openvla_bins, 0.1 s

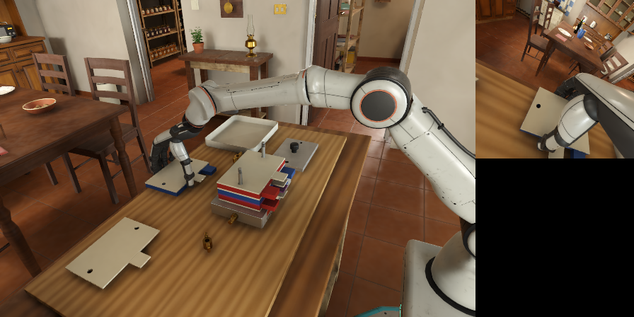R -203 55 952, 0 90 43, -83 -24 50, 118, tips 21 -3 177, 30 135 178, 6 138 178, -18 140 173, -39 134 152. Base. Camera 566, -5 -85 -52

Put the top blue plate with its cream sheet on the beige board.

128 128 128 128 128 128 225 128 126 128 128 129 128 128 130 128 128 130 128 128 129 127 128 128 128
